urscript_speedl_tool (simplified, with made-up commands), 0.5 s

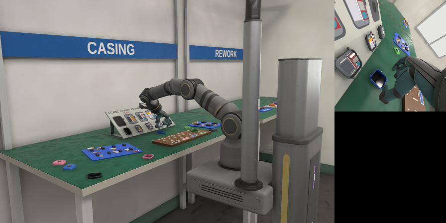R -28 334 1547, 1 100 0, 80 0 60, 30, tips 12 10 91, 13 69 92, 5 36 62. Base. Camera 364, 0 15 99, 100 2 0

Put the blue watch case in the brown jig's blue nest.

speedl(in_tool([0.001, -0.003, 0.001, 0.00, 0.00, 0.00]), a=5)
rq_move(161)
set_thumb([0.000, 0.000, 0.000])
set_index([0.000, 0.000, 0.000])
set_middle([0.000, 0.000, 0.000])
set_base([0.000, 0.000, 0.000])
